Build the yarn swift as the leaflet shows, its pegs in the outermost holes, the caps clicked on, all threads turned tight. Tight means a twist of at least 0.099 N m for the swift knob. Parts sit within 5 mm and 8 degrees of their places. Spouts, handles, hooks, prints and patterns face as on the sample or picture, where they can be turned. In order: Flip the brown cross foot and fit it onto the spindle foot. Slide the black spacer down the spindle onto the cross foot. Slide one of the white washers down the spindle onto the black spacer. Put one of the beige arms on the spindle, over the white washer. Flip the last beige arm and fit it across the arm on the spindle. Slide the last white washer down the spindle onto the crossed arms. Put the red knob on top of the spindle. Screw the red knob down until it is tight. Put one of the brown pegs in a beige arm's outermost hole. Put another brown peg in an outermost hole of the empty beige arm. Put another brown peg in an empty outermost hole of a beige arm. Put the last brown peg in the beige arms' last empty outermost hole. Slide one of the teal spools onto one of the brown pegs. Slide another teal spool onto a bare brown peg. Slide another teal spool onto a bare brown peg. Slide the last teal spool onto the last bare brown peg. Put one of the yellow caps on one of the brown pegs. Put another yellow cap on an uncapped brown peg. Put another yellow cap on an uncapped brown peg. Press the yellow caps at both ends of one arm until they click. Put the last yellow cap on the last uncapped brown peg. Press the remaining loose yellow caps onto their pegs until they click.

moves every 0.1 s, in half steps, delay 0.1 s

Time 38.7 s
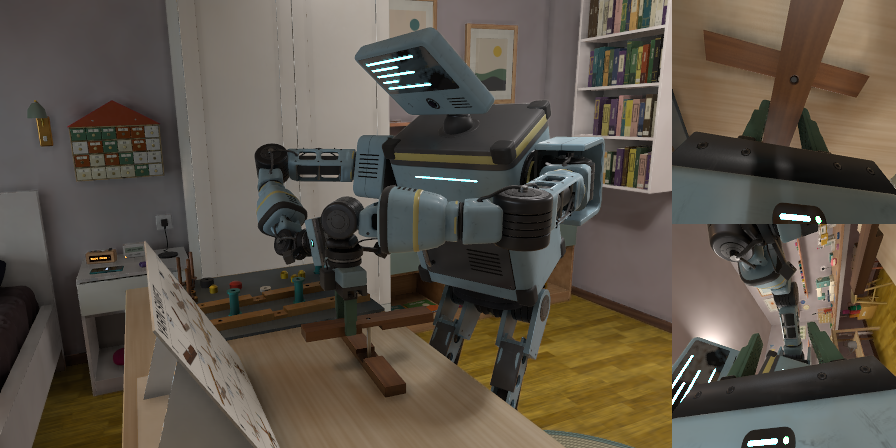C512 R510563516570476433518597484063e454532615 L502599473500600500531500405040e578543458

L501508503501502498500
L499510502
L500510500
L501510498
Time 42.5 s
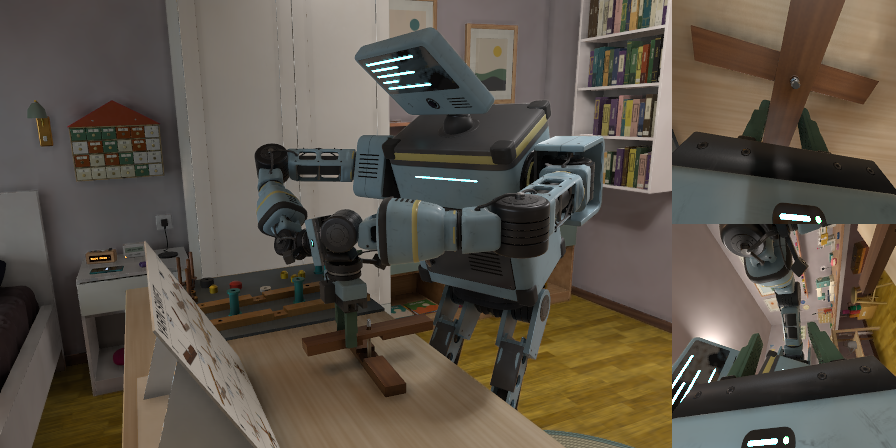C512 R510563516570476433518597484063e454532615 L502605473501600500532500405040e578546459

L500510500
L503510499
L500510500
L500510500
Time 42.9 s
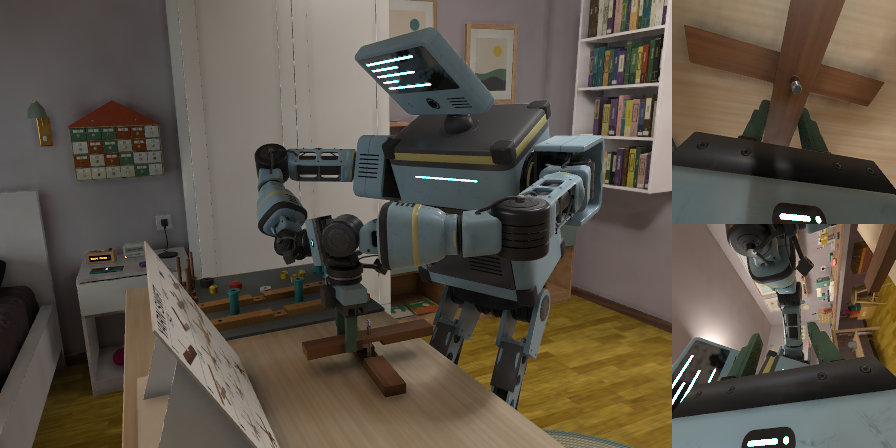C512 R510563516570476433518597484063e454532615 L502608473500600499531499405040e578548459

L500510500
L500512500
L500512500
L499510502
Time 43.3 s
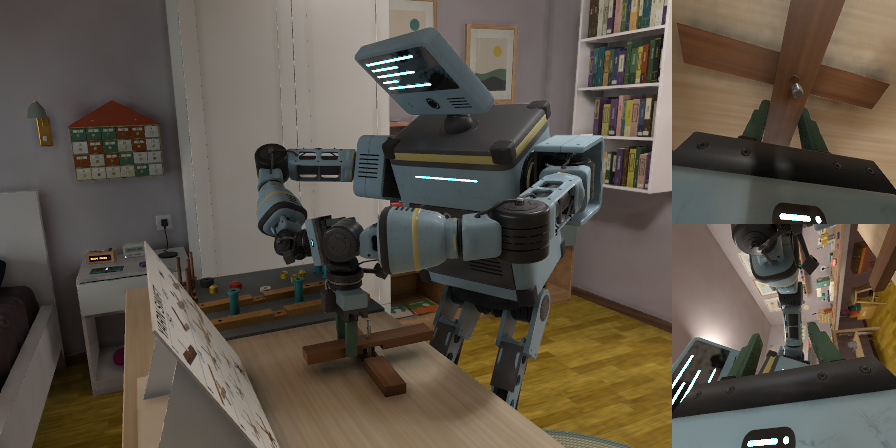C512 R510563516570476433518597484063e454532615 L502610473500600499531499405040e578549459

L499510502
L500512500
L500512500
L500510500
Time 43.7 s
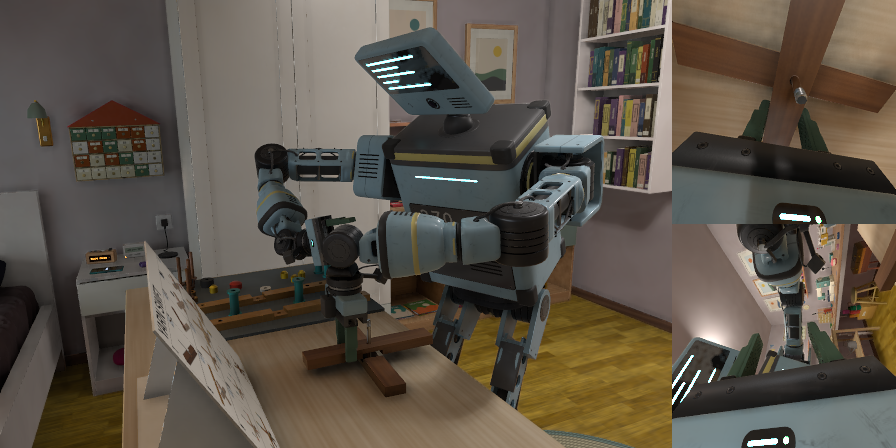C512 R510563516570476433518597484063e454532615 L502613473500600500531499405040e578550460

L500510500499502502500
L500510500
L502510501
L502510501
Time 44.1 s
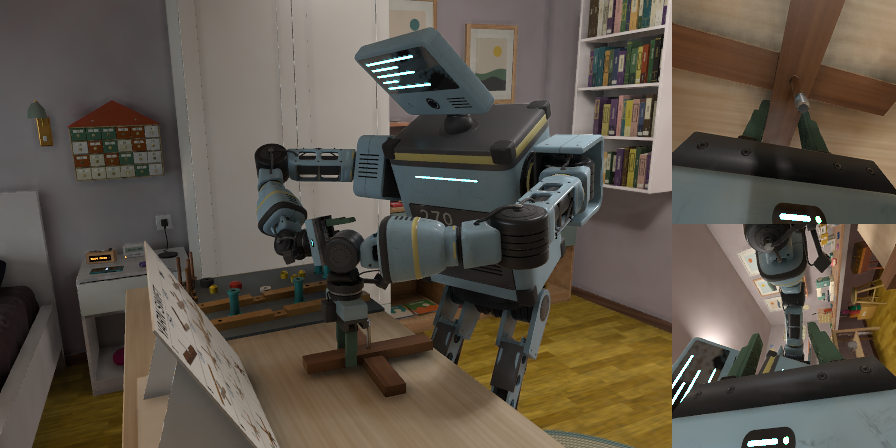C512 R510563516570476433518597484063e454532615 L502615473499600499530499405040e578551460

L500510500
L500510500
L500510500
hold
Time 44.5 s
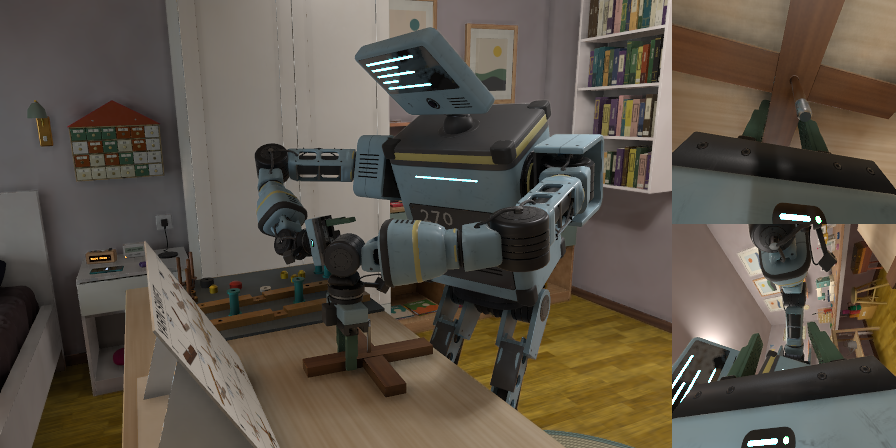C512 R510563516570476433517597484063e454532615 L502617473498600499530500405040e579552460

L500500500500500500500
hold
hold
hold
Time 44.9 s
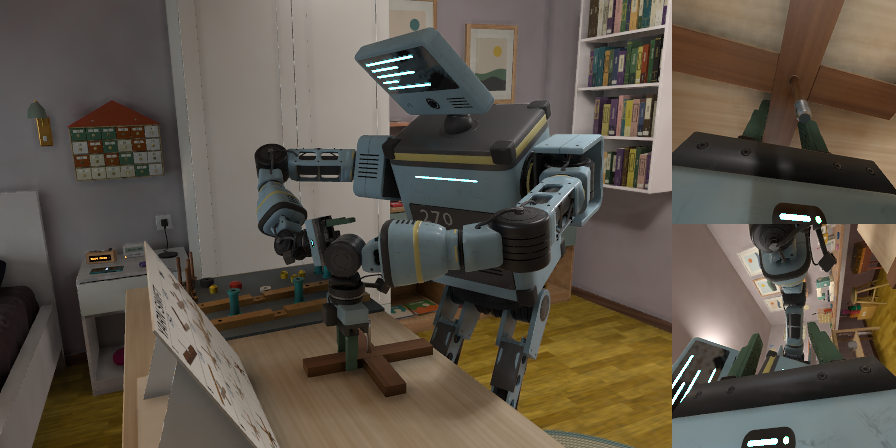C512 R509563516570476433518597484063e454532615 L502617473498600499530500405040e579552459

hold
hold
L509500504499500497500
L519500506
L515500505
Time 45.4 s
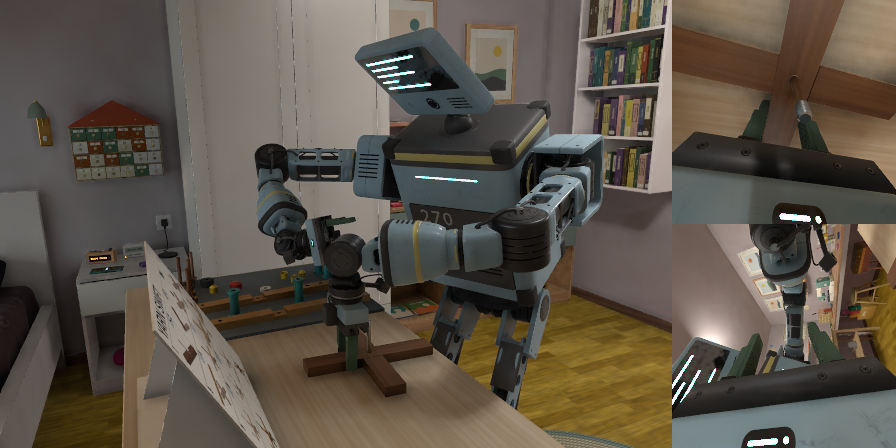C512 R510563516570476433518597484063e454532615 L503617473498600499530500405040e579552459

hold
hold
L500502500501500498500
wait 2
R497500501
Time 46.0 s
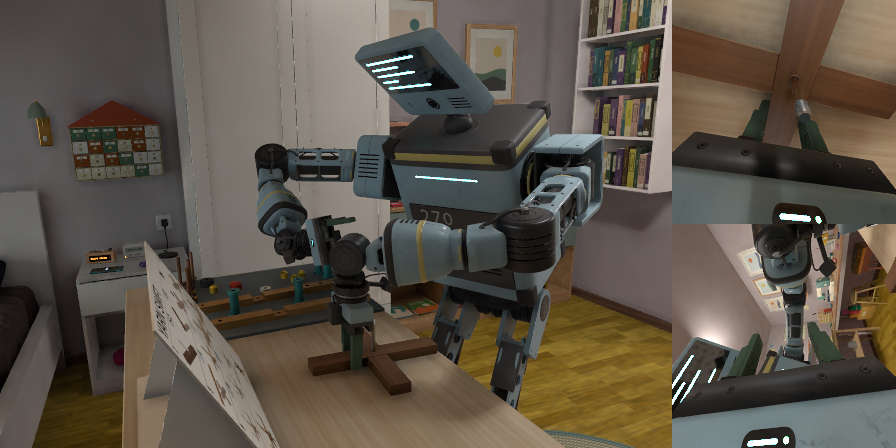C512 R510563516570476433518597484063e454532615 L505617474498600499530500405040e580552458

R495500502499500502500
R492500503500500504500
R489498504500500504500
R487498505500500504500
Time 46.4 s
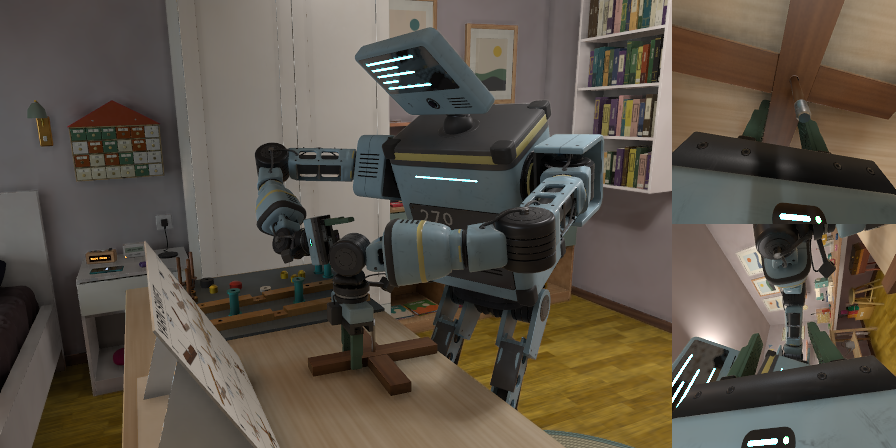C512 R508563517570477433516597484063e454532615 L505617474498600499530500405040e580552458

R486498507502500505500
R483498508501500507500e502482510
R480498511500500509500e504478506
R475498511500500509500e503478512
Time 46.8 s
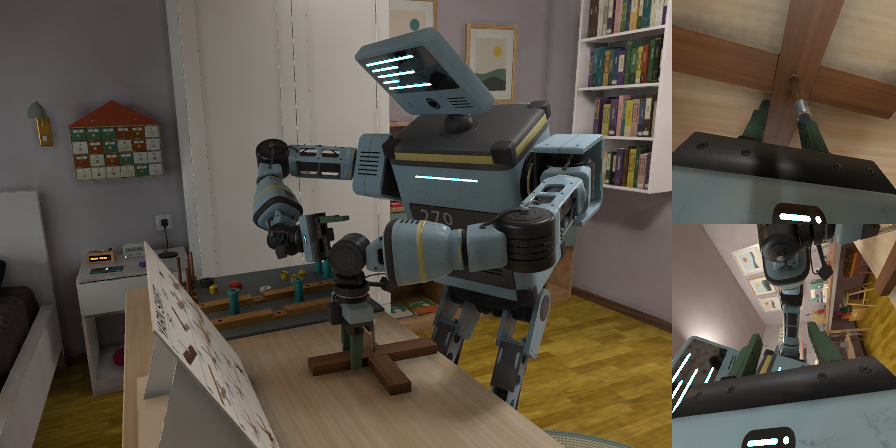C512 R505562519571481433511598484063e454529618 L505617474498600499530500405040e580552458

R473498512500502509500e503480517
R474498514502502510500
R471492515501500512500
R468494516501500512500e507476519
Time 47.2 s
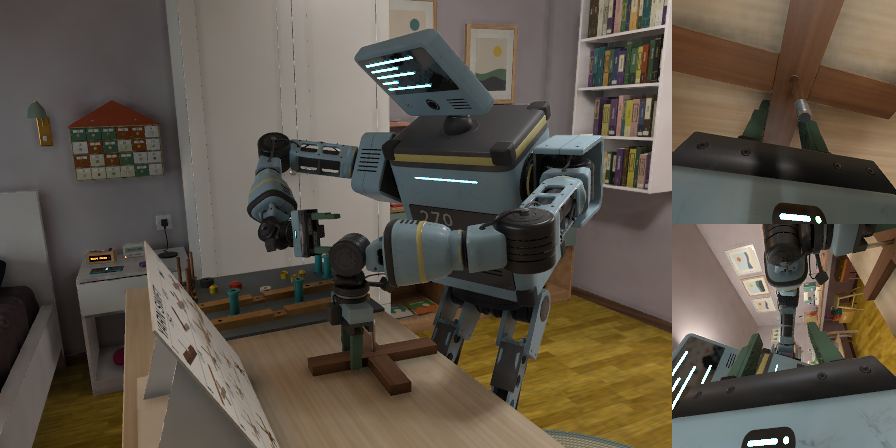C512 R499562521572487432504599485063e455524621 L504617474498600499530500405040e580553458

R465494519501502512500e508476521
R464494521503502512500e509478528
R462494525502502514500e511476529
R460492526502502514500e512476527
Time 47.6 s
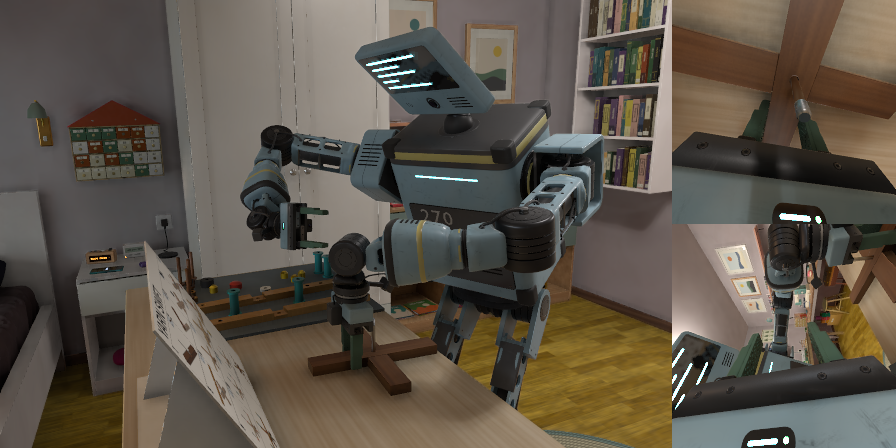C512 R492560526572495431494599486063e457520626 L504617474499600499530500405040e580552458

R457490527503504512500e513478530
R457490531505504513500
R456492533505504513500
R456492535505504513500
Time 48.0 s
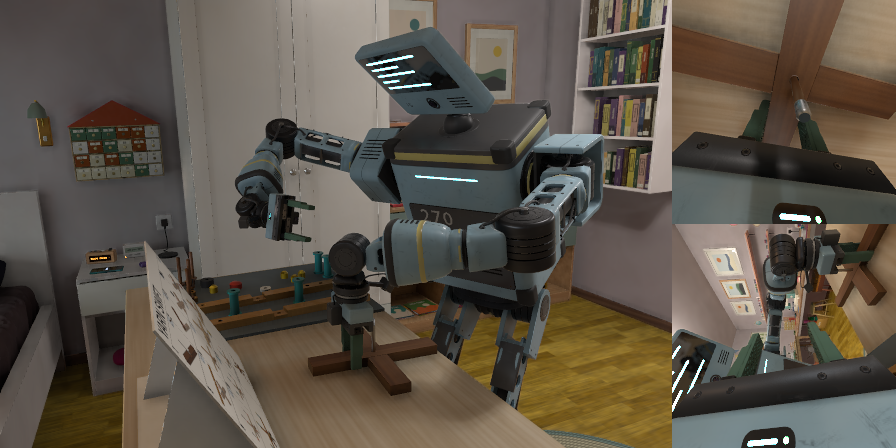C512 R482558532570504429484598489063e460515633 L505617474499600499530500405040e580552458

R457492537506504511500e517488536
R456492539506506511500e518488537
R455492541506506511500e518492537
R456494544506506511500e519496540
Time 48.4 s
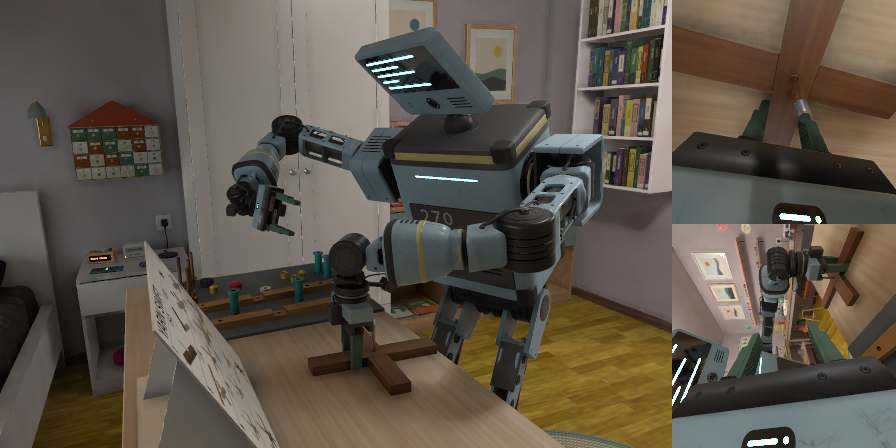C512 R473556541566513426475597494063e463512642 L505617474499600499530500405040e580552458

R460496543506506511500e520496538
R460498543507506510500e518504537
R461500546506506507500
R461502546506508505500e518510537
